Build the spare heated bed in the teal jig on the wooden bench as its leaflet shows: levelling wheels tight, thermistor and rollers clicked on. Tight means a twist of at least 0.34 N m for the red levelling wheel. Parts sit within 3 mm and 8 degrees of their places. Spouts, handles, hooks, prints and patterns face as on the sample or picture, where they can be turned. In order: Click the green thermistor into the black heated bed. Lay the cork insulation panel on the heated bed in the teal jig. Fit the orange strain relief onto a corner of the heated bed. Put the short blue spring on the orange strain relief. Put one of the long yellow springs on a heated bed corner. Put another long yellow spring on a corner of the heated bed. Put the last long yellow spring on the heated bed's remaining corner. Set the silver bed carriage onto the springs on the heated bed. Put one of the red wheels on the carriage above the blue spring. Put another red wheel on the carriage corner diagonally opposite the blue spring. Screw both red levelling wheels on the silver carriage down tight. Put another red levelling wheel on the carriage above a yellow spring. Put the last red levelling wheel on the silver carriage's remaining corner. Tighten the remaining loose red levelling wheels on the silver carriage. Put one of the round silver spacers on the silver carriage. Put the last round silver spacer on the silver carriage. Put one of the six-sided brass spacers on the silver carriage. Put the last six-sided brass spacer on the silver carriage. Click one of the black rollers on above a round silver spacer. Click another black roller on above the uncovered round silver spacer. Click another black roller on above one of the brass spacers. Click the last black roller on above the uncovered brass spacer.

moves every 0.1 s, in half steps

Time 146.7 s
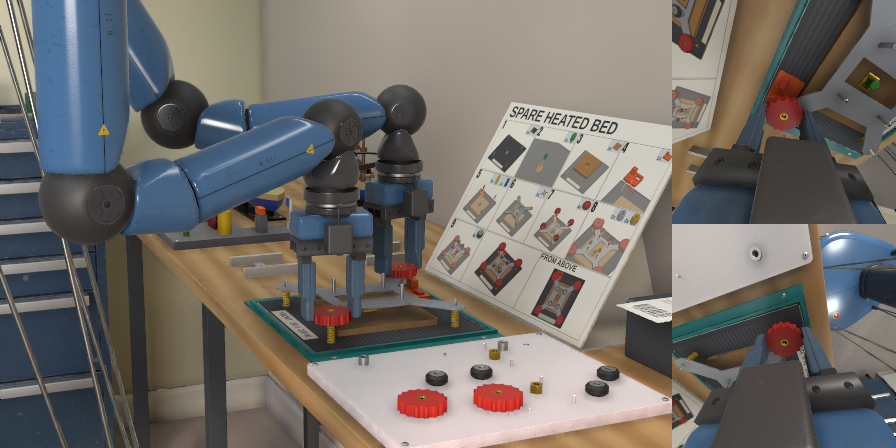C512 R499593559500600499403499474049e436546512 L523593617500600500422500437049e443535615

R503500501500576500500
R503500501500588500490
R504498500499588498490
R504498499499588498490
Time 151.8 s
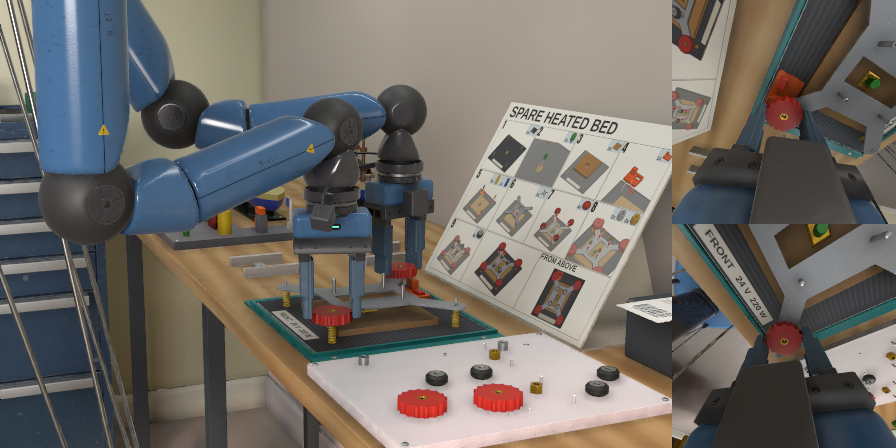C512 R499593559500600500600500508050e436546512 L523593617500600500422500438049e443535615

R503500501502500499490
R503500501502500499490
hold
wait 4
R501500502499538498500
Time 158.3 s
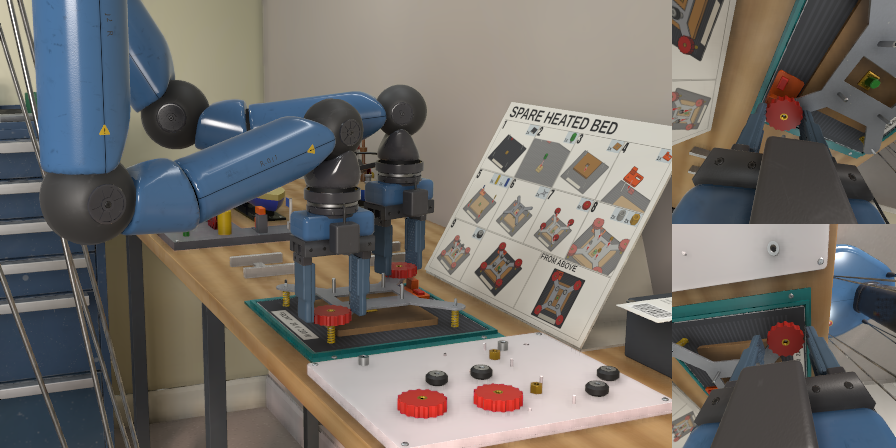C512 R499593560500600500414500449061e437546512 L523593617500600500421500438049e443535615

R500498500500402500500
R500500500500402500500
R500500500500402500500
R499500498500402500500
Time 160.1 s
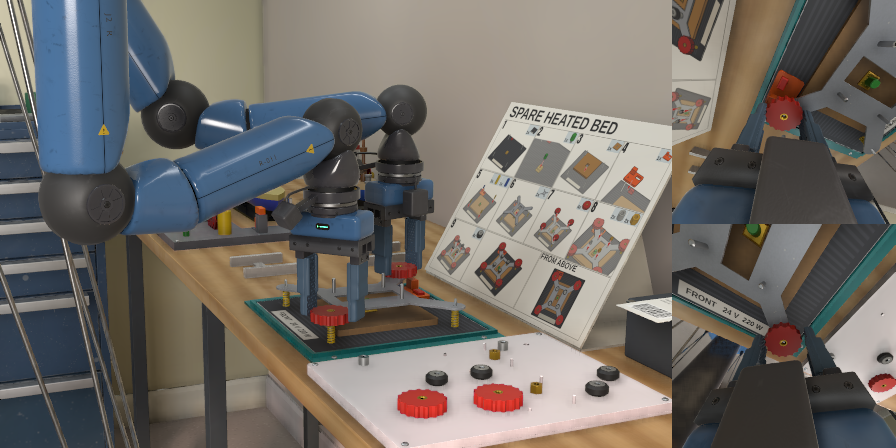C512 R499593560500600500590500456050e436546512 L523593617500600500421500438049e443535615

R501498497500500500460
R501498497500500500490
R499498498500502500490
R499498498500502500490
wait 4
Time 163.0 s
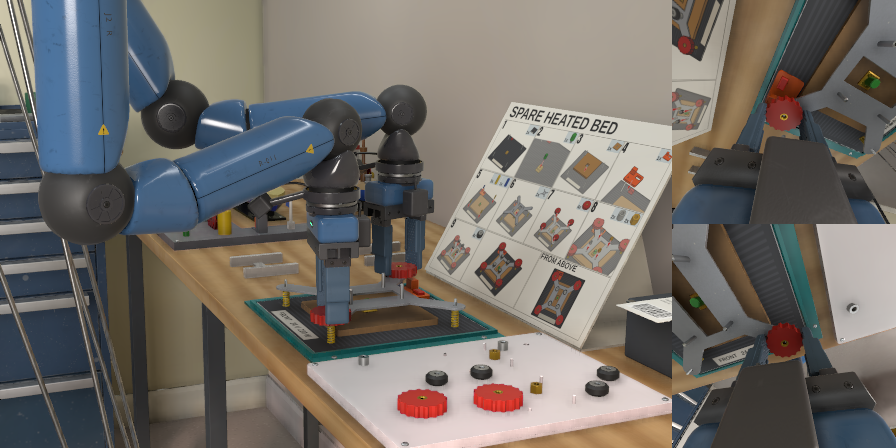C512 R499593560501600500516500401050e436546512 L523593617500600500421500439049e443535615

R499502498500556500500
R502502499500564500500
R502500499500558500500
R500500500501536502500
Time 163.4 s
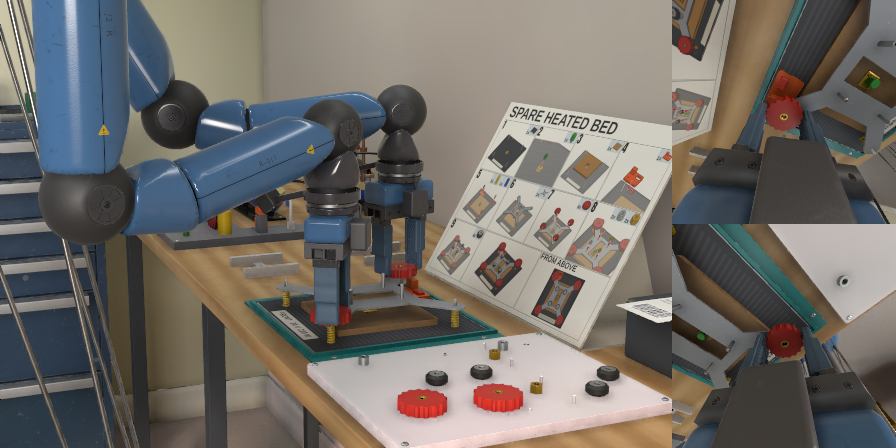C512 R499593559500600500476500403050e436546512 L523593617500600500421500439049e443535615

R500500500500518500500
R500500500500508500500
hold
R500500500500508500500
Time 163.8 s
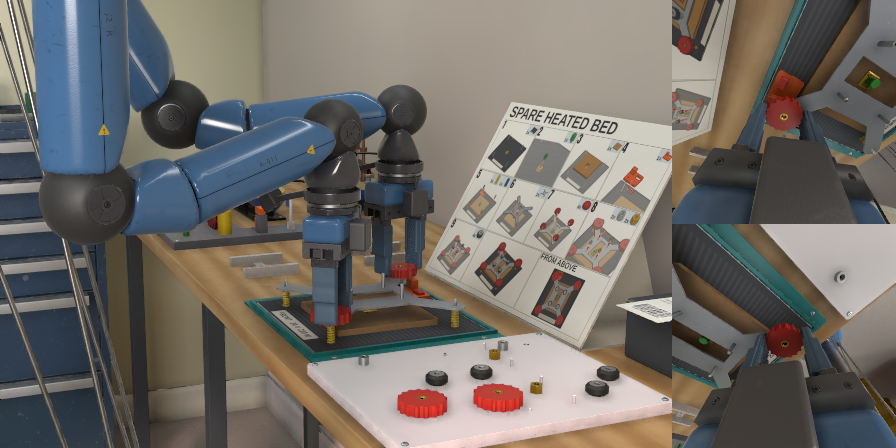C512 R499593559500600500472500404050e436546512 L523593617500600500421500439049e443535615

R500500500500530500500
R500500500500554500500
R500500500500564500500
R501500502500560500500
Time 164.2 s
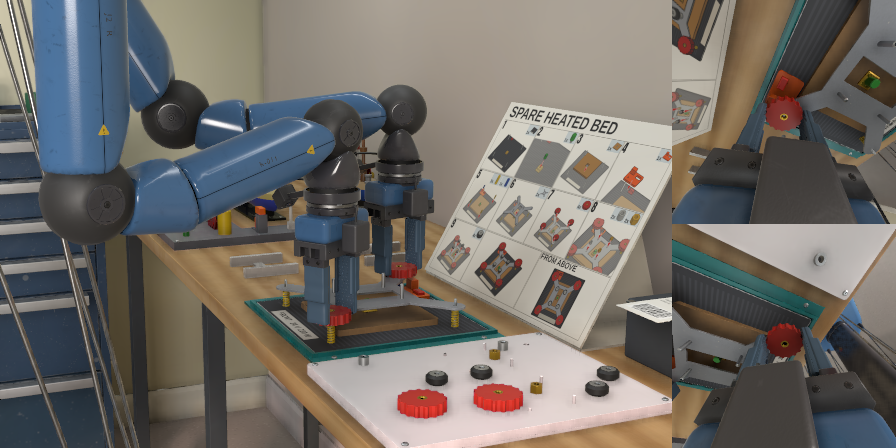C512 R499593559500600499439499421049e436546512 L523593617500600500421500438049e443535615

R501500502500536500500
hold
R501500502502508499500
hold
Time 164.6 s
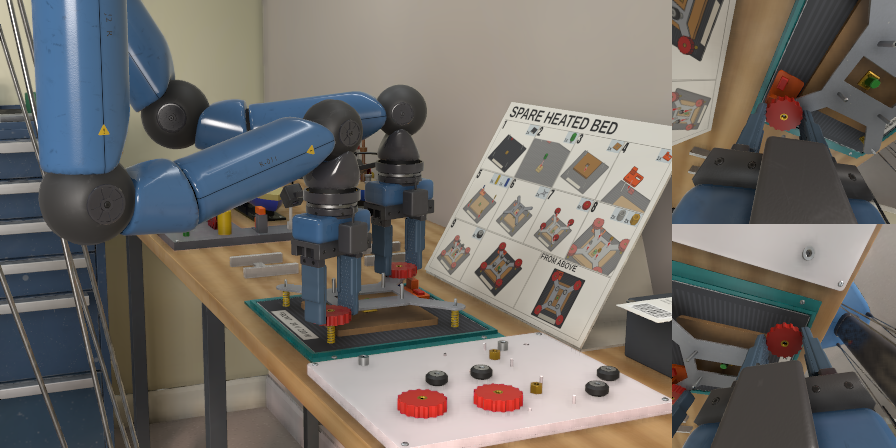C512 R499593559500600499432499427049e436546512 L523593617500600500421500438049e443535615

R501500502500504500515 L502500499500502500515
R503500501500504500500
hold
hold
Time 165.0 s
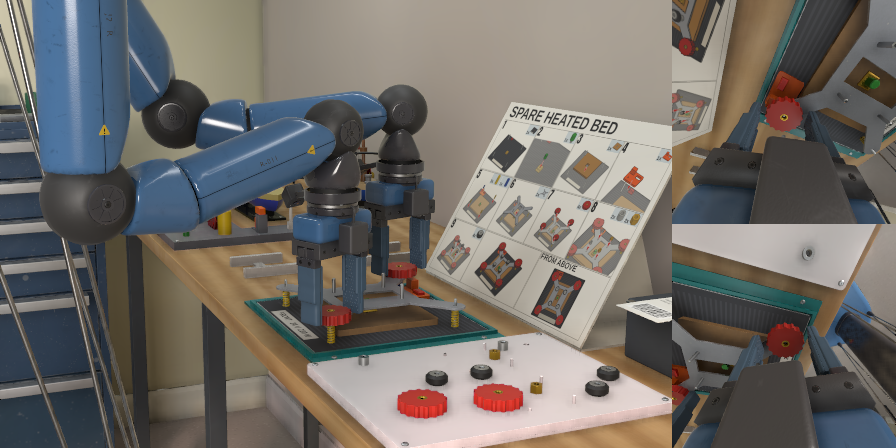C512 R499593559500600499431499427064e437546512 L523593617500600500421500439064e443535615

hold
hold
R498496501 L498496501
R498488501 L498488501
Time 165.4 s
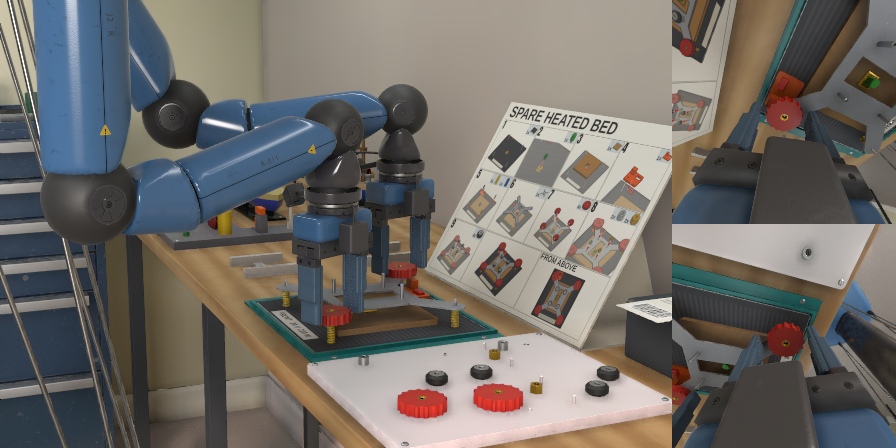C512 R499593559500600499431499428064e437546512 L523592617500600500421500439064e443535615

R499478498 L498478501
R505470490 L493470505500494500500
R509466478 L485466512500486500500
R518478457 L474478522500476500500
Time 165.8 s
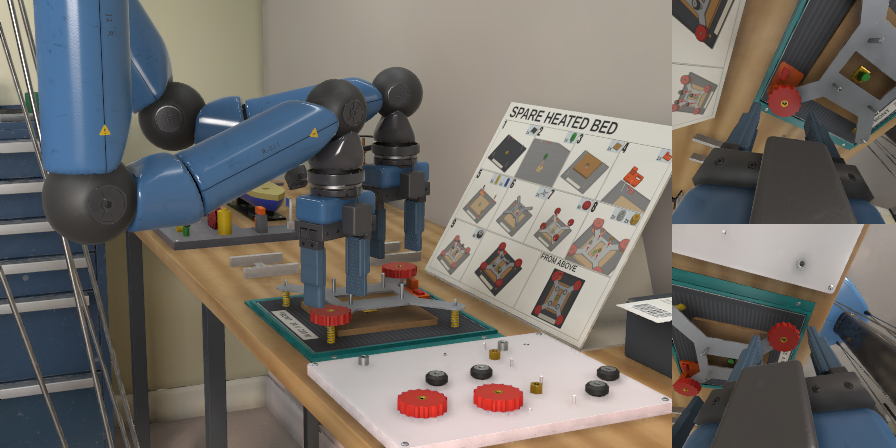C512 R501586556500600500431500428064e437546512 L521586619500600500425500433064e442536616

R527494435 L466490530500468500500
R533500417 L461498532500466500500
R536500408500498500500 L461498532500466500500
R537502405 L461500534501464502500
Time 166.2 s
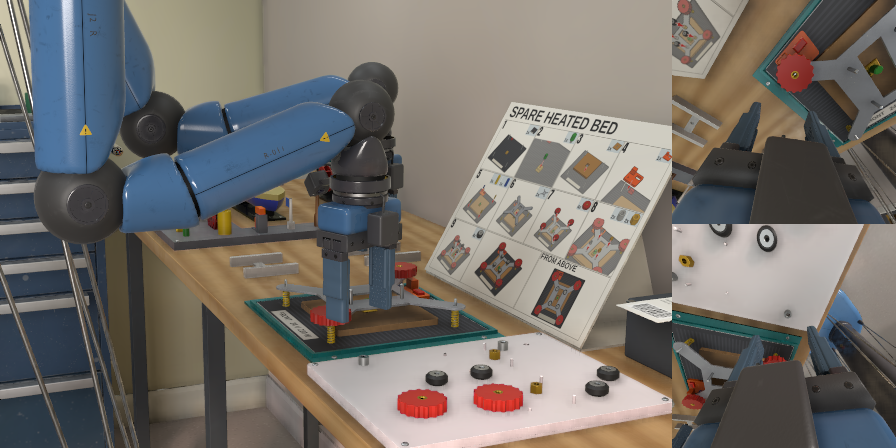C512 R508586537499600501431500427064e435546513 L512585626500600500446500416064e435539618

R539502404 L463500533501464502500
R539500404497498499500 L463498533500466500500
R537500405 L462498531500466500500
R537500409 L461500532500464500500
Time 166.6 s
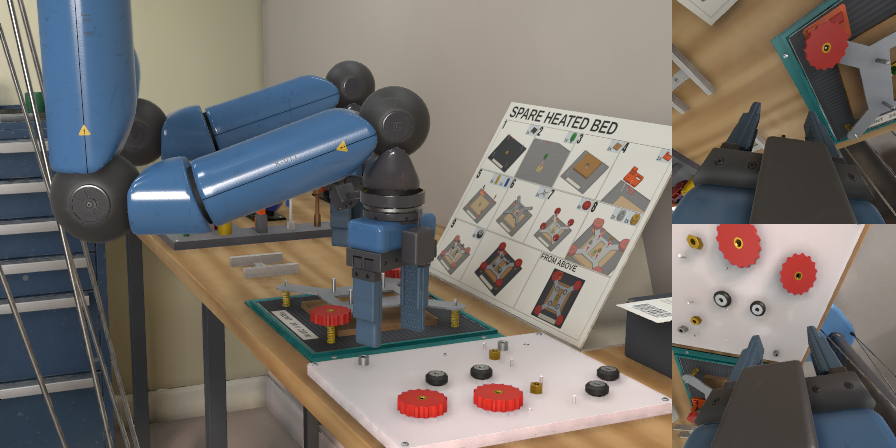C512 R517586516500600500432500427064e438546515 L504585633500600500471500404064e428542619

R535502417 L461498534500464500500
R530500431 L463498533500466500500
R523500447 L462498531501466502500
R515500465 L461498532501466502500
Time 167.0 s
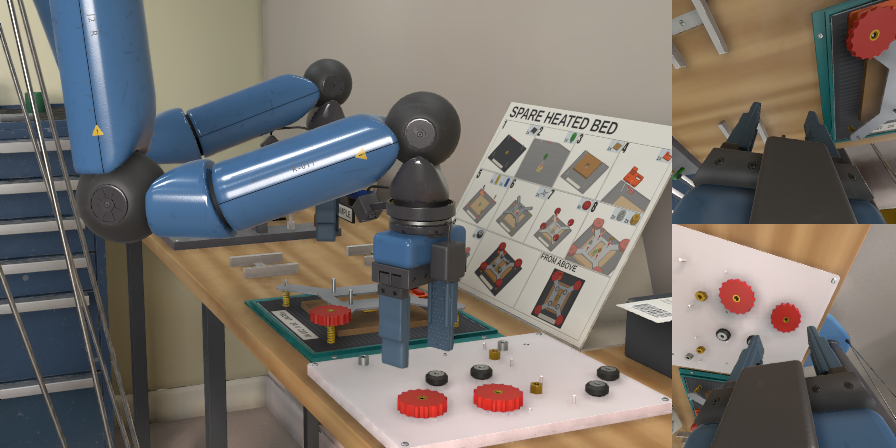C512 R522587502500600500432500427064e445546514 L495585641500600500497500400064e421543620

R509500478 L461500534500466500500
L461498534500464500500
L461498534500464500500
R500500500500498500500 L464498530500468500500
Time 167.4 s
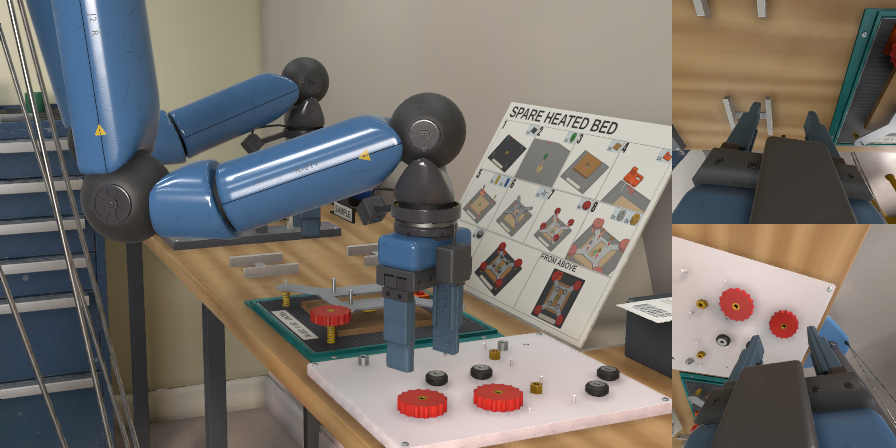C512 R523587500500600500432500427064e447546514 L487585648500600499524499403064e415545620

L469500526501472502500
L477500519501480502500
L485500512500488500500
L493500505500494500500
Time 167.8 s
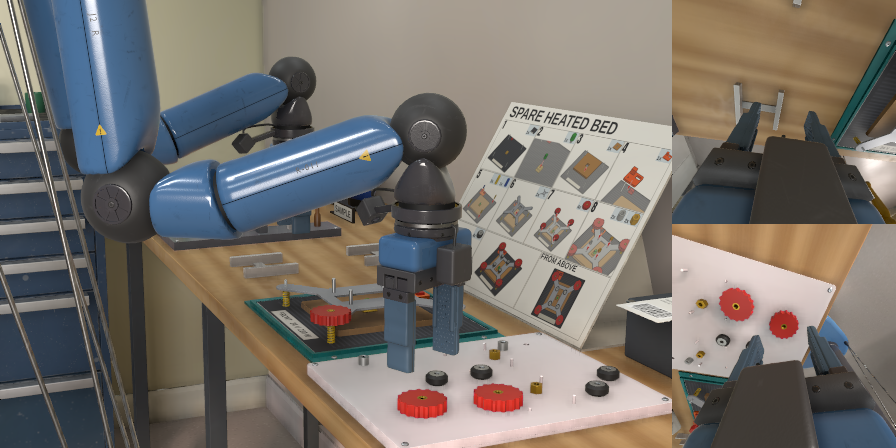C512 R523587500500600500433500426064e447546514 L482585652500600499538499407064e412545620

hold
hold
R500512500
R500526500
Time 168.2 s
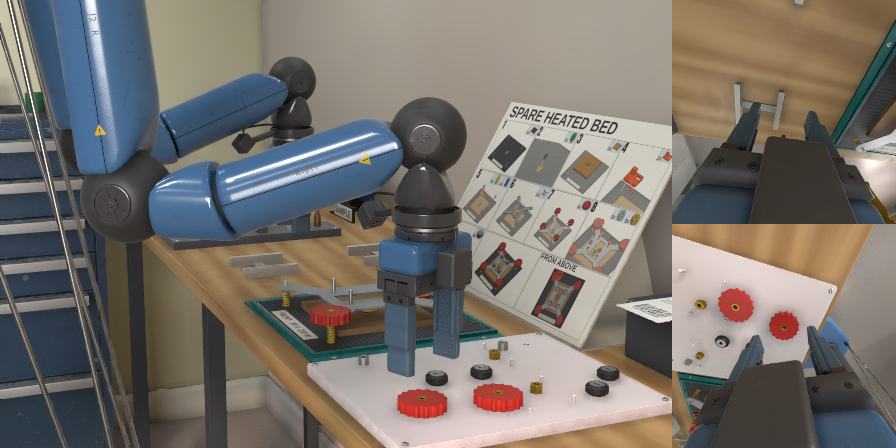C512 R523589500500600500433500426064e447546514 L482585652500600499538500407064e412545620

R499540503
R499548503499500498500
R498540501
R500526500
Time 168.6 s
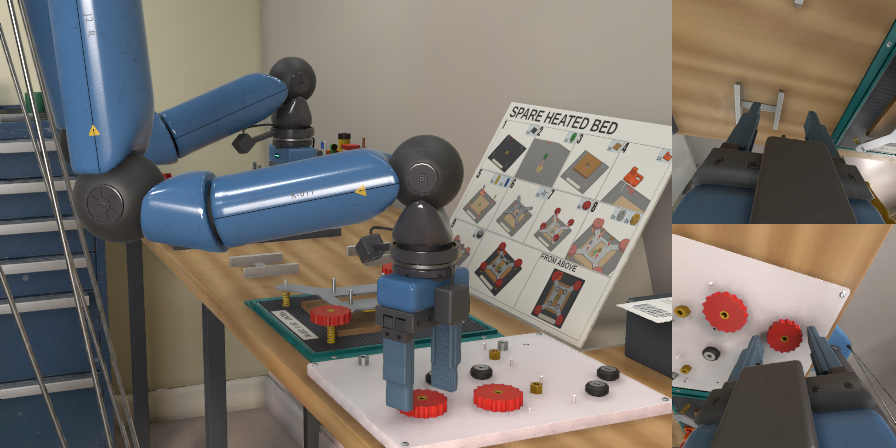C512 R523598501500600500433500426064e445546514 L482585652500600499538500407064e412545620

R500512500
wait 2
R500498500500500500460
R500498500500500500460
R500498500500500500460
hold
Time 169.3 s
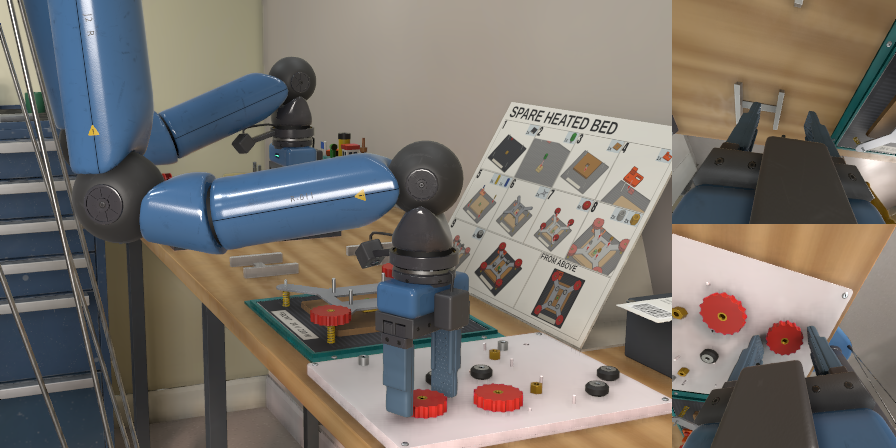C512 R523598501500600500433500426064e444546514 L482585652500600499538500407064e412545620

hold
R500500500500500500460
R500500500500500500490
R500500500500500500490
R499500498502500499490
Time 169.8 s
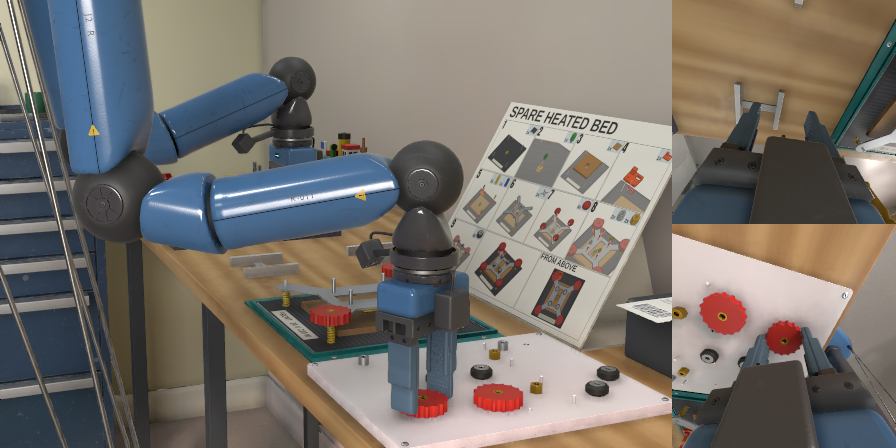C512 R523598501500600499433500426049e444546514 L482585652500600499538500407064e412545620

hold
R500500500500500500500 L500498500
hold
hold
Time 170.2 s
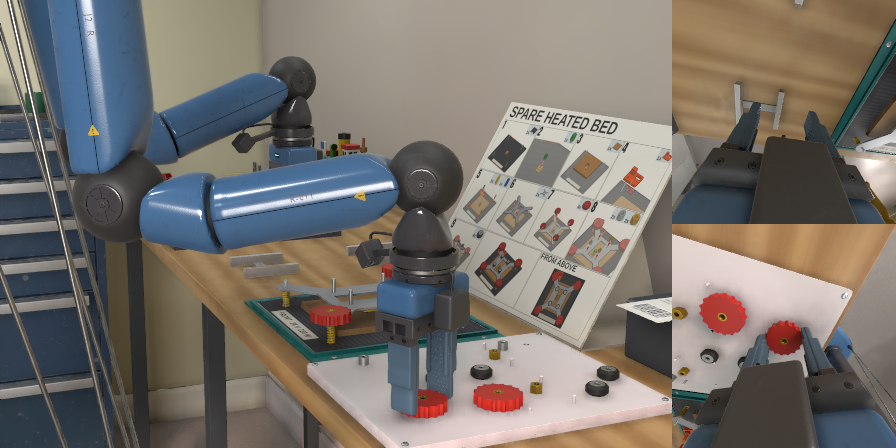C512 R523598501500600500433500426049e444546514 L482584652500600499538500407064e412545620

hold
hold
R500490500
R498476501
R497456503
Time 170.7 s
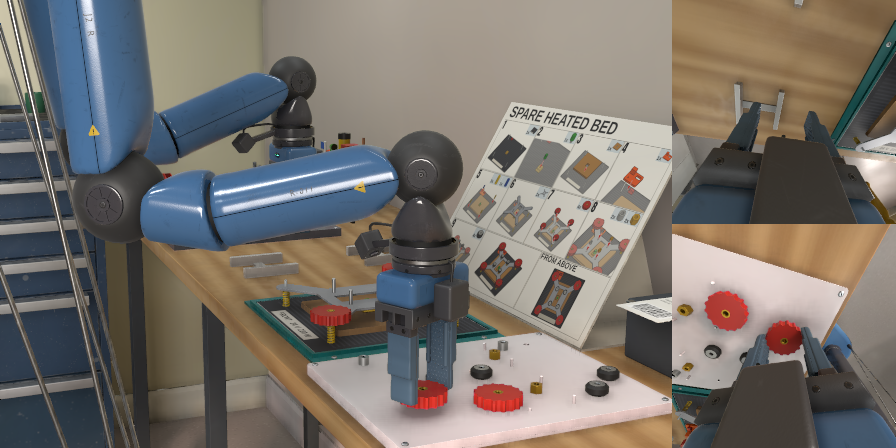C512 R523595501500600500433500426049e444546514 L482584652500600499538500407064e412545620

R497444510
R490452529500496500500
R481468552500492500500
R474486574500488500500
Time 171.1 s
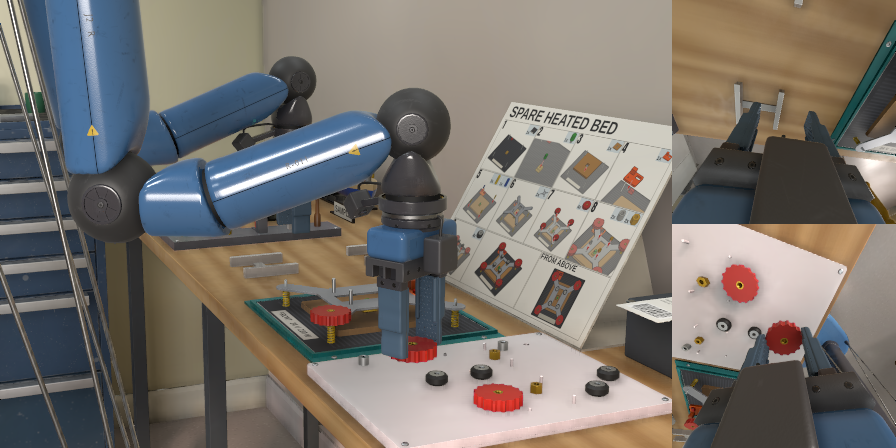C512 R520586509501600500436500423049e443546515 L482584652500600499538500407064e412545620

R470496590501486502500
R465500596501486502500
R465500596502486499500
R465500596502484499500 L500500500
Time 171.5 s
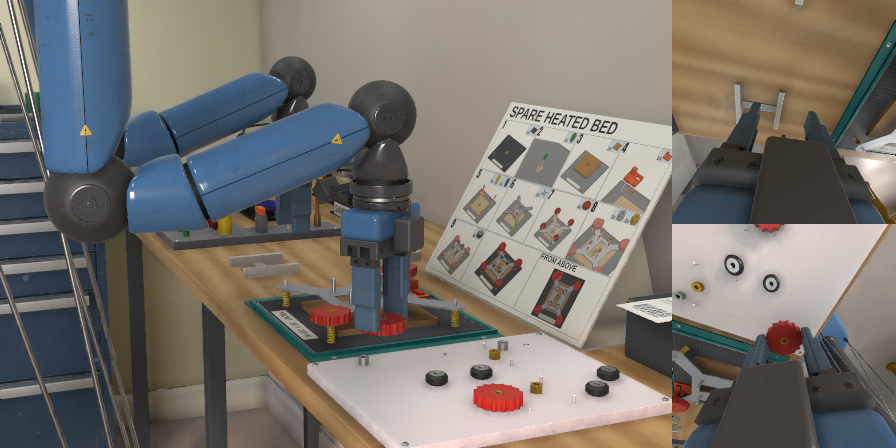C512 R513585530501600499445500417049e437546514 L482584652500600499538500407064e412545620

R465500596503484501500
R466500598503486501500
R466500598501486502500
R466500598501484502500
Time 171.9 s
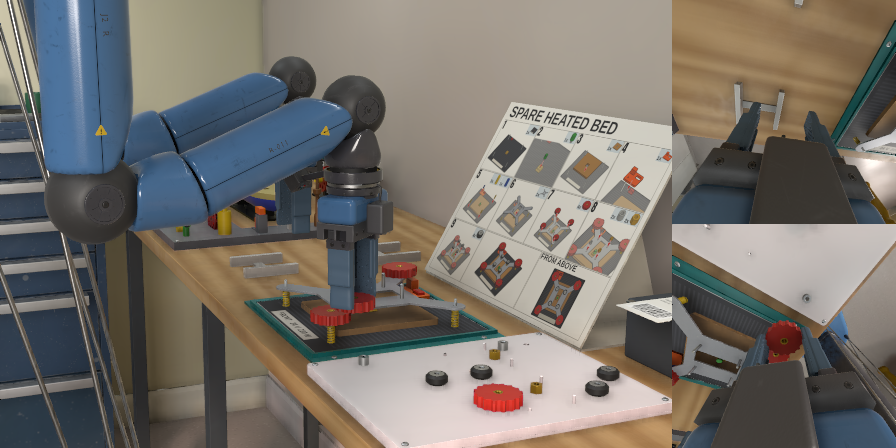C512 R505585552500600499455499411049e437546513 L482584652500600499538500407064e412545620

R466500598502484499500
R465502596502486499500
R466500598503486501500
R466500598501486502500
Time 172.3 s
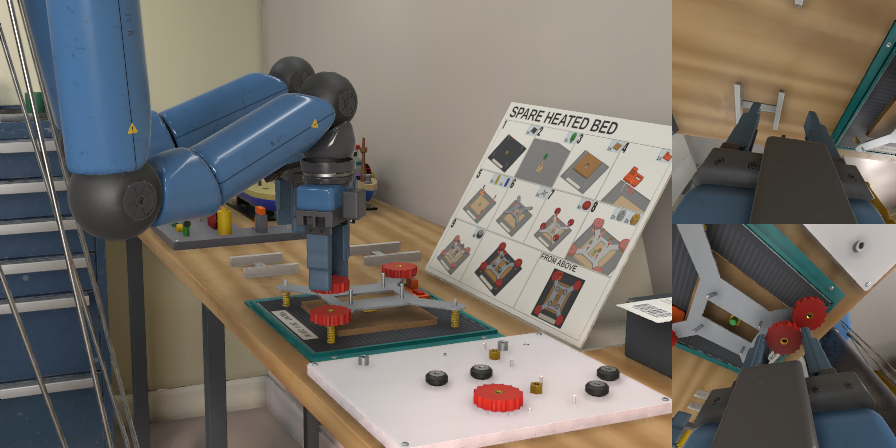C512 R497585574501600499466500406049e442546517 L482584652500600499538500407064e412545620

R468500597501486502500
R470500592503486501500
R473498583502486499500
R476498569500490500500
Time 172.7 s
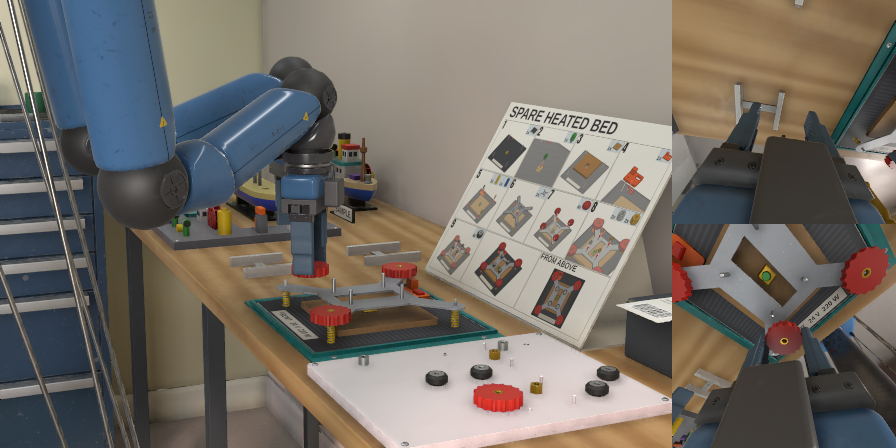C512 R491585593501600499475499403049e448545526 L482585652500600499538500407064e412545620

R481500552501492502500
R488504532
R496508517502498499500
hold
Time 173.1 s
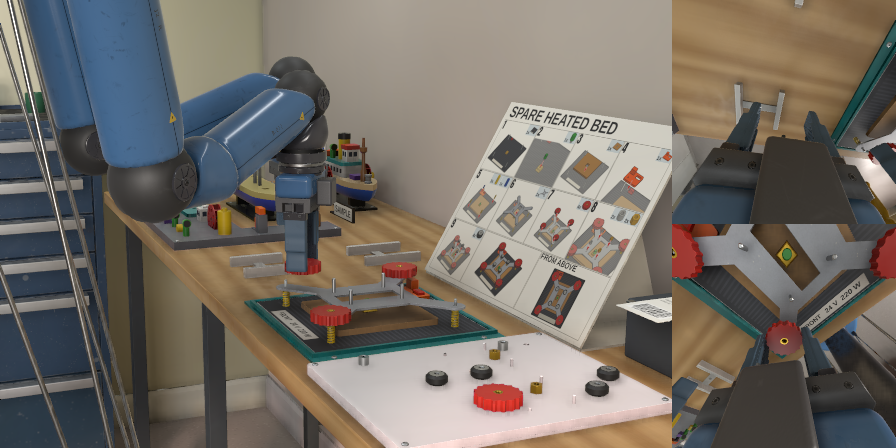C512 R488587599500600500478500402049e450545531 L482585652500600499538500407064e412545620

hold
R500500500
hold
R498500501
R490502502
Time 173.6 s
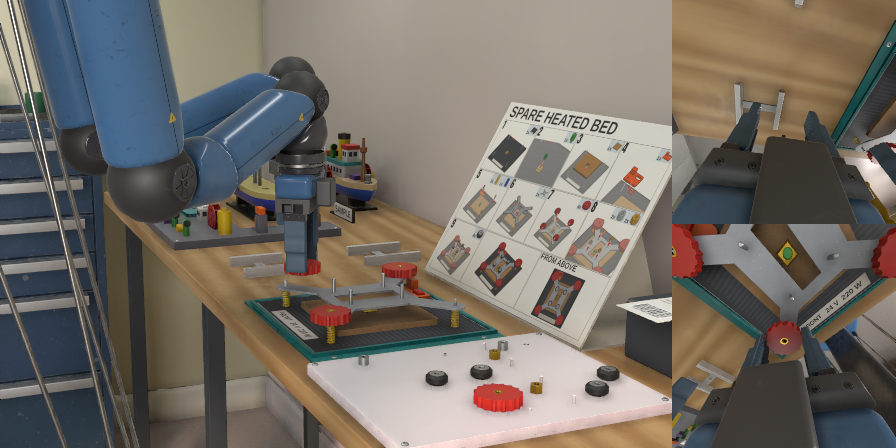C512 R488587599500600500478500402049e450545531 L482584652500600499538500407064e412545620

R481506505
R475510507
R472512506
R482512503501500502500
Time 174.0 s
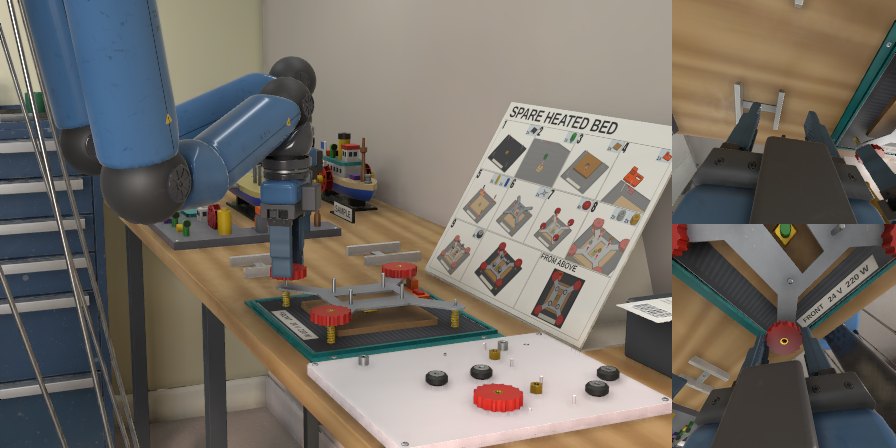C512 R483589600500600500478500402049e448545530 L482584652500600499538500407064e412545620

R492514501
R498514501
R500512500
R500506500
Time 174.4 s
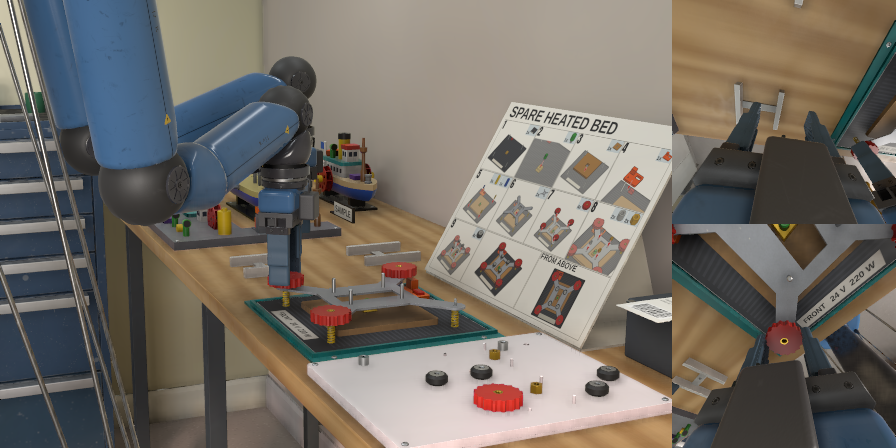C512 R482592600500600500478500402049e448545529 L482584652500600499538500407064e412545620

hold
hold
R500502500500500500515
hold
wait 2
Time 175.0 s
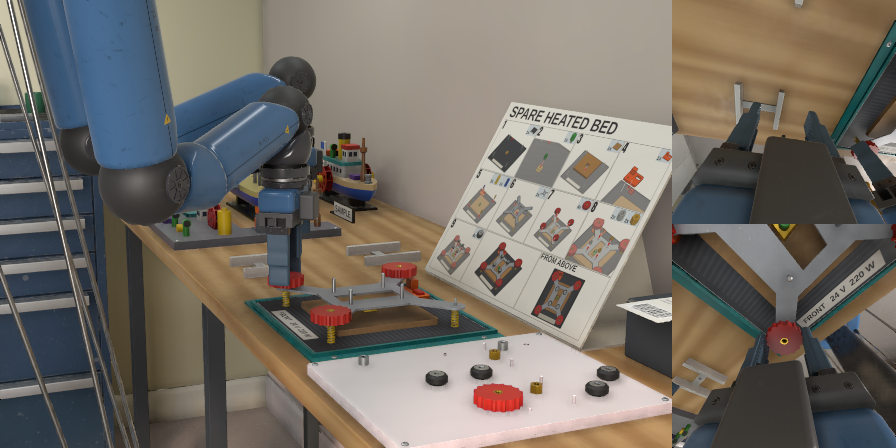C512 R482592600500600500478500402057e448545530 L482584652500600499538500407064e412545620

hold
hold
R500494500
R500482500
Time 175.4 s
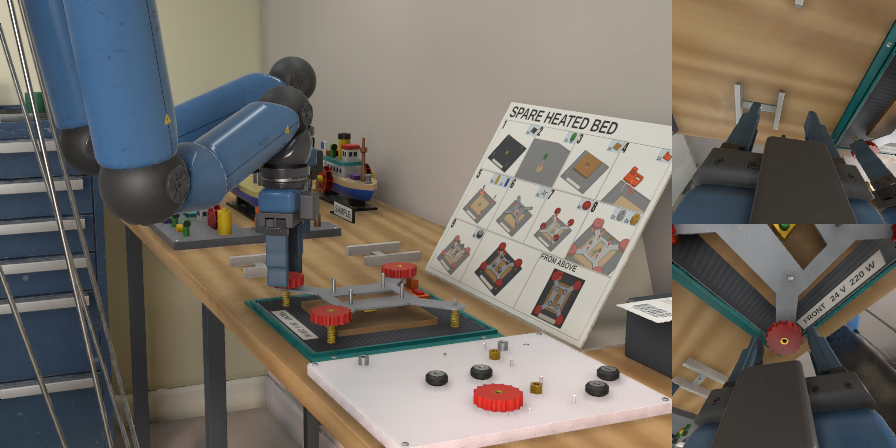C512 R482591600500600500478500402064e448545529 L482584652500600499538500407064e412545620

R502474495
R510472486500502500500
R520480469500506500500
R535492446500510500500
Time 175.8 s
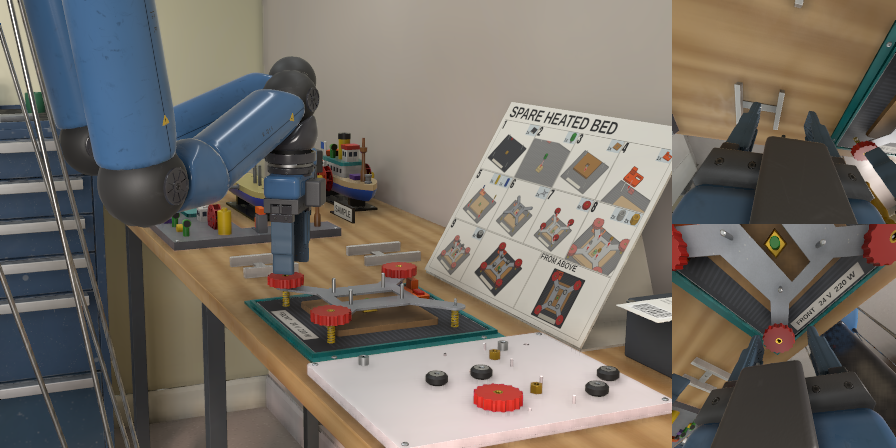C512 R486586596500600500475500403064e448545528 L482584652500600499538500407064e412545620

R546500428500512500500
R552500417500514500500
R556500411497514499500
R556500411497516499500
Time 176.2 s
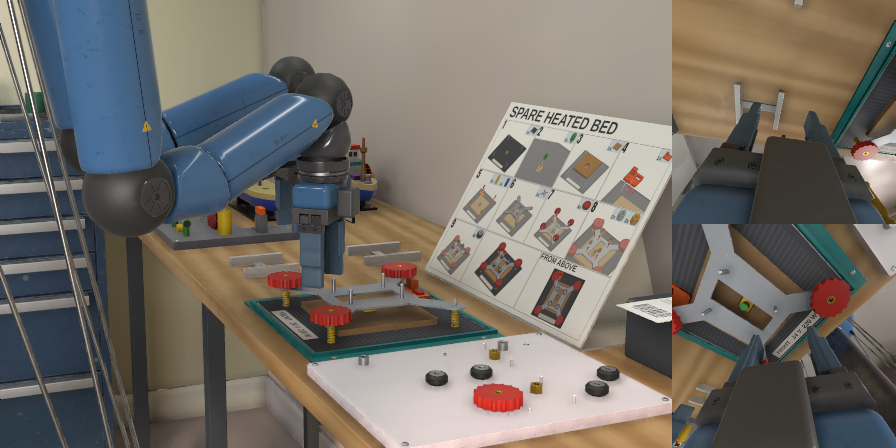C512 R498586577499600500465500406064e445546520 L482584652500600499538500407064e412545620

R556500411499516498500
R556500411499514498500
R558502410499516498500
R558502410497516499500
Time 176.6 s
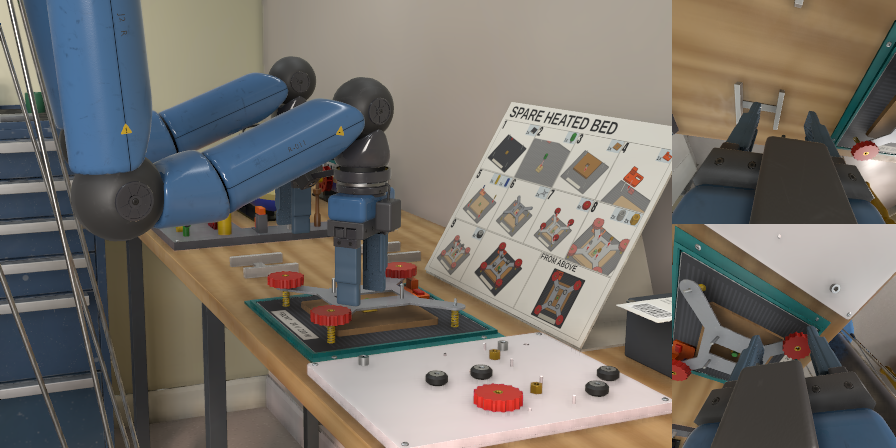C512 R510587557500600501454500411064e443546517 L482584652500600499538500407064e412545620

R558500410498516501500
R559500412500516500500
R559500412499514498500
R558500410497514499500
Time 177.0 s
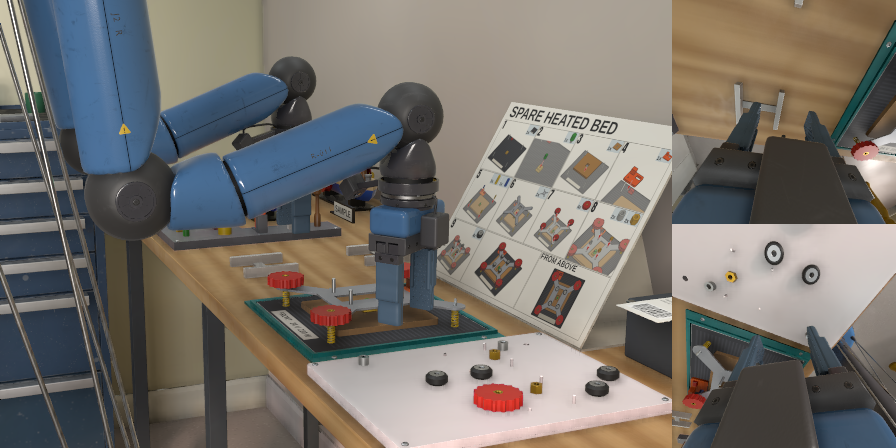C512 R523587537500600501444500417064e447546517 L482584652500600499538500407064e412545620

R558500410497516499500
R559500412497516499500
R557500413497516499500
R555500418499514498500
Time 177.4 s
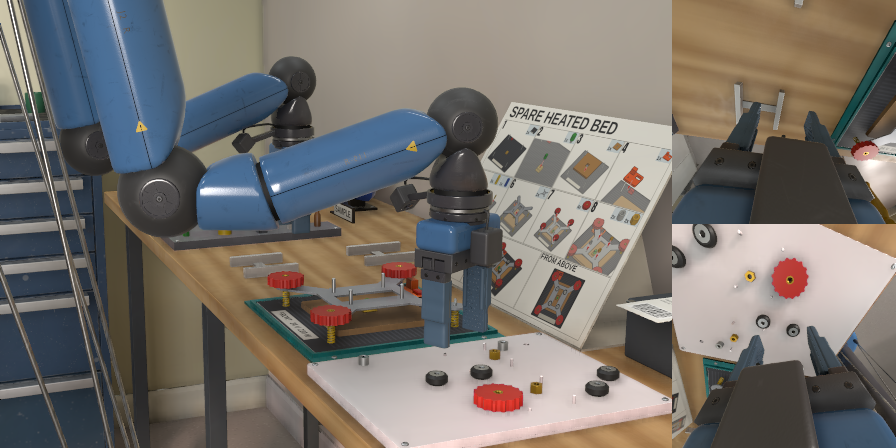C512 R535587517500600500434500425064e456545516 L482584652500600499538500407064e412545620

R547500427499512498500
R538498441498510501500
R527498458498508501500
R518500474
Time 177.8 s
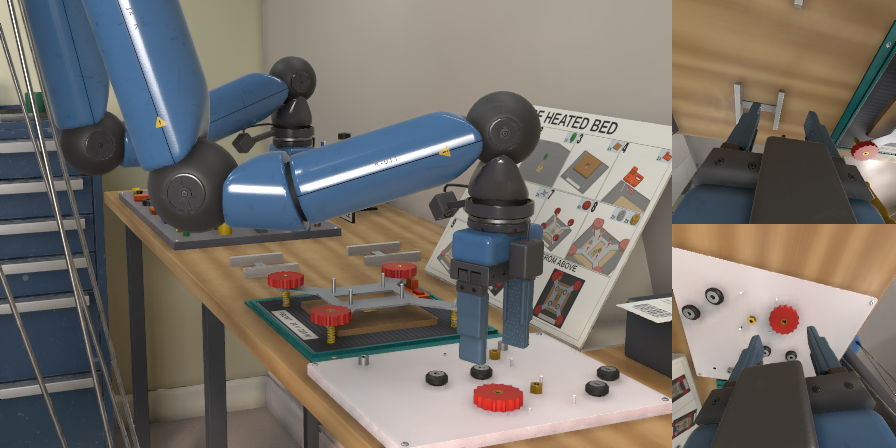C512 R543587506500600500429500429064e464543513 L482584652500600499538500407064e412545620

R510500486499502498500
hold
hold
hold
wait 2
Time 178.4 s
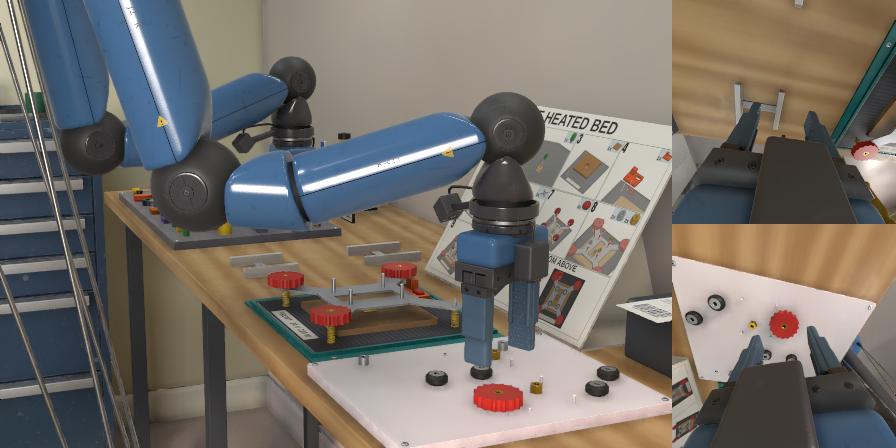C512 R543587505500600500429500430064e465543512 L482584652500600499538500407064e412545620

R500512500
R498526501
R498540501
R501548502
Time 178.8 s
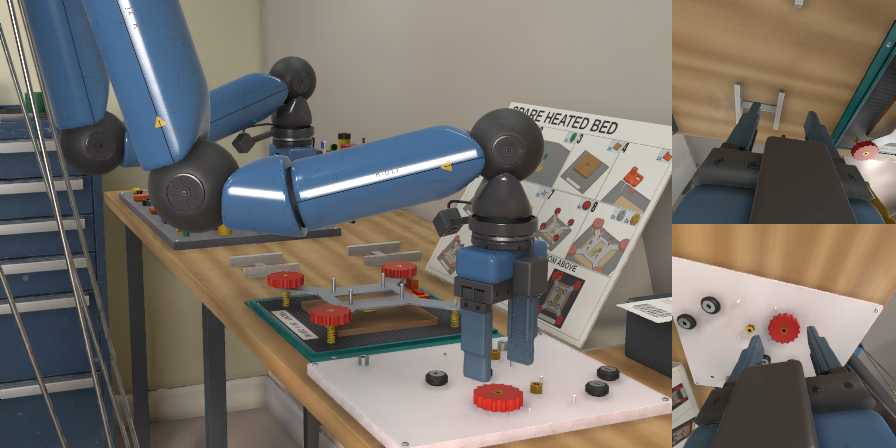C512 R543592505500600500429500430064e464543512 L482584652500600499538500407064e412545620

R500540500
R498526501
R498512501
hold
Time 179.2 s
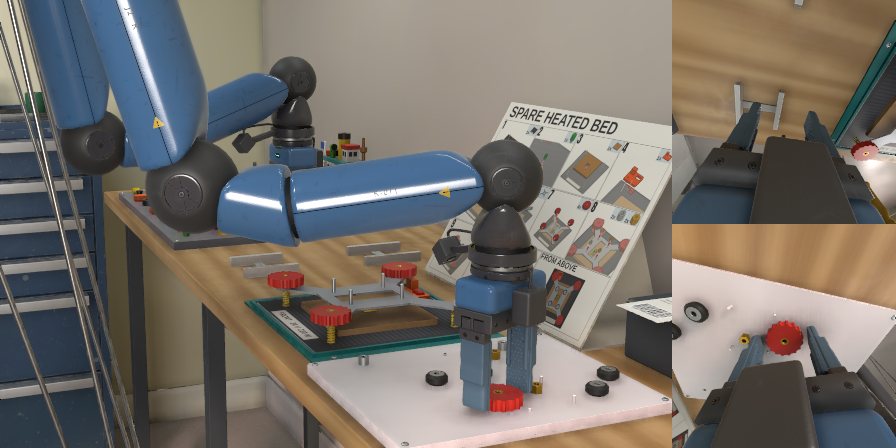C512 R543599505500600500429500430064e464543513 L482584652500600499538500407064e412545620

hold
R500498500501500502460
R500500500501500502460
R500500500500500500460
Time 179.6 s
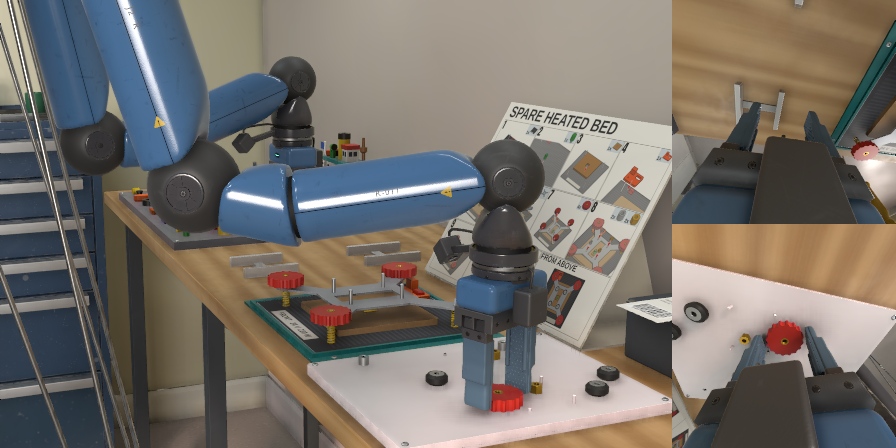C512 R543599505499600500429500430051e464543512 L482584652500600499538500407064e412545620

R500500500500500500460
R500498500500500500490
R500498500500500500490
R499500498500500500490
hold
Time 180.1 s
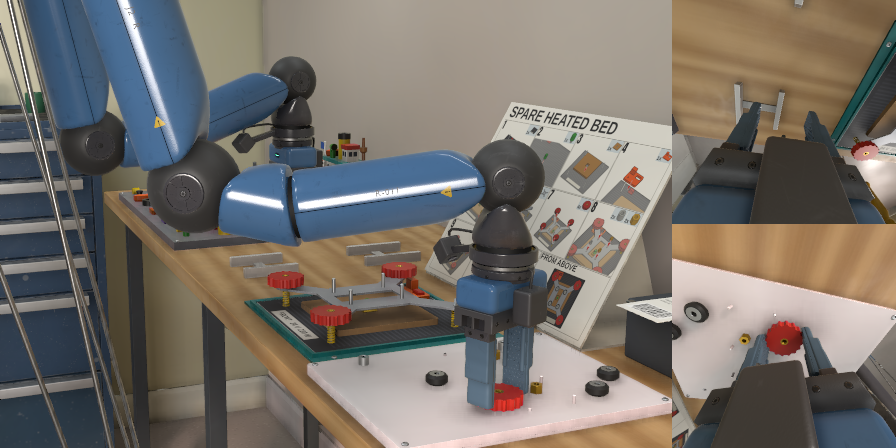C512 R543599505499600500429500430050e464543512 L482584652500600499538500407064e412545620

R500500500
hold
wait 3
R500488500 L500500489500502500500
R500474500 L499500475500506500500
